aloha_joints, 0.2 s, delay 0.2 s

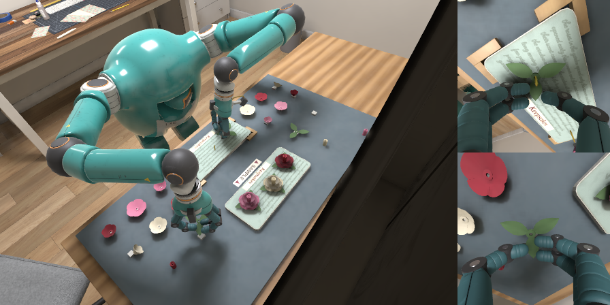R joints 126 64 -76 74 95 -96 -17, 637 -247 53, 9 -5 -99, 57 82 1, 8, tips 0 -16 130, 12 9 130, -12 10 131. L joints 138 59 -85 122 -68 71 67, 388 20 27, -3 -19 -98, 92 -39 5, 15, tips 0 19 130, 12 -13 131, -12 -14 131. Torso joints 320. Base. Camera 947 -353 715, -52 37 -77, 65 76 -7
[2.416, 1.038, -1.483, 2.131, -1.183, 1.246, 1.167, 0.12, 0.000, 0.019, 0.130, 0.012, -0.013, 0.131, -0.012, -0.014, 0.131, 2.192, 1.125, -1.332, 1.297, 1.662, -1.682, -0.293, 0.07, 0.000, -0.016, 0.130, 0.012, 0.009, 0.130, -0.012, 0.010, 0.131, 0.320, 0.000, 0.000, 0.000]

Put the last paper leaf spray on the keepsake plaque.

[2.475, 1.064, -1.462, 2.086, -1.100, 1.301, 1.143, 0.31, 0.000, 0.028, 0.131, 0.012, -0.027, 0.131, -0.012, -0.027, 0.131, 2.199, 1.191, -1.280, 1.584, 1.706, -1.699, -0.285, 0.05, 0.000, -0.015, 0.129, 0.012, 0.009, 0.130, -0.012, 0.009, 0.131, 0.319, 0.000, 0.000, 0.000]
